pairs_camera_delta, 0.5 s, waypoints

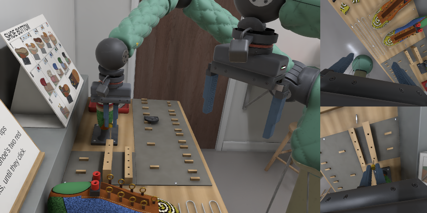R -148 48 860, -9 91 40, -99 -4 -13, 13. L 136 20 511, -9 91 40, -73 -33 60, 110. Camera 524, 10 -91 -40

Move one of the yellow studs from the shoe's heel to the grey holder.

R: position x=-2 y=+11 z=+4 rotation rx=-0.3 ry=-0.2 rz=+0.3 grip=-13 | L: position x=+2 y=-1 z=+0 rotation rx=+0.0 ry=+0.0 rz=+0.1
